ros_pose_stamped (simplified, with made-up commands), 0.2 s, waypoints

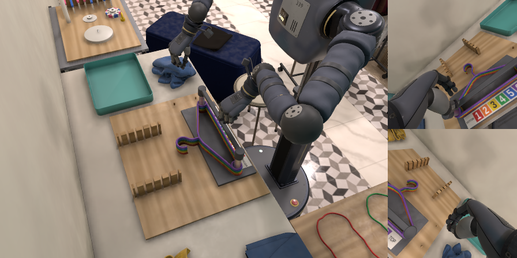R 412 -240 269, -12 -3 -99, 98 18 -12, 0, tips 15 42 124, 23 52 125, 6 50 125, -10 41 61, -21 41 55. L 348 86 250, -9 -2 -100, -99 8 9, 13, tips 15 -31 124, 24 -61 125, 6 -58 125, -10 -40 66, -21 -39 59. Base. Camera 752 750 1111, -23 -59 -77, -93 37 0
right_pose: {position: {x: 0.4119, y: -0.2404, z: 0.2688}, orientation: {x: -0.638, y: -0.767, z: 0.051, w: 0.035}}
right_gripper: {position: 0.0000}
right_thumb: {thumb_x: 0.0151, thumb_y: 0.0421, thumb_z: 0.1239}
right_index: {index_x: 0.0234, index_y: 0.0515, index_z: 0.1253}
right_middle: {middle_x: 0.0059, middle_y: 0.0505, middle_z: 0.1247}
right_ring: {ring_x: -0.0095, ring_y: 0.0411, ring_z: 0.0606}
right_little: {little_x: -0.0211, little_y: 0.0406, little_z: 0.0547}
left_pose: {position: {x: 0.3480, y: 0.0864, z: 0.2499}, orientation: {x: 0.677, y: -0.735, z: -0.024, w: 0.041}}
left_gripper: {position: 0.0134}
left_thumb: {thumb_x: 0.0153, thumb_y: -0.0314, thumb_z: 0.1238}
left_index: {index_x: 0.0236, index_y: -0.0612, index_z: 0.1249}
left_middle: {middle_x: 0.0060, middle_y: -0.0584, middle_z: 0.1251}
left_ring: {ring_x: -0.0097, ring_y: -0.0402, ring_z: 0.0659}
left_little: {little_x: -0.0212, little_y: -0.0392, little_z: 0.0592}
base: {forward: 0.0000, left: 0.0000, turn_left: 0.000}

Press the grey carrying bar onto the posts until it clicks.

right_pose: {position: {x: 0.3676, y: -0.1911, z: 0.2179}, orientation: {x: -0.632, y: -0.772, z: 0.050, w: 0.039}}
right_thumb: {thumb_x: 0.0152, thumb_y: 0.0452, thumb_z: 0.1229}
right_index: {index_x: 0.0231, index_y: 0.0499, index_z: 0.1244}
right_middle: {middle_x: 0.0056, middle_y: 0.0492, middle_z: 0.1240}
right_ring: {ring_x: -0.0097, ring_y: 0.0403, ring_z: 0.0606}
right_little: {little_x: -0.0208, little_y: 0.0406, little_z: 0.0547}
left_pose: {position: {x: 0.3469, y: 0.1582, z: 0.2206}, orientation: {x: 0.642, y: -0.766, z: -0.016, w: 0.025}}
left_gripper: {position: 0.0027}
left_thumb: {thumb_x: 0.0154, thumb_y: -0.0349, thumb_z: 0.1238}
left_index: {index_x: 0.0236, index_y: -0.0550, index_z: 0.1250}
left_middle: {middle_x: 0.0060, middle_y: -0.0507, middle_z: 0.1252}
left_ring: {ring_x: -0.0097, ring_y: -0.0403, ring_z: 0.0651}
left_little: {little_x: -0.0217, little_y: -0.0401, little_z: 0.0578}
base: {forward: -0.0004, left: 0.0000, turn_left: 0.000}
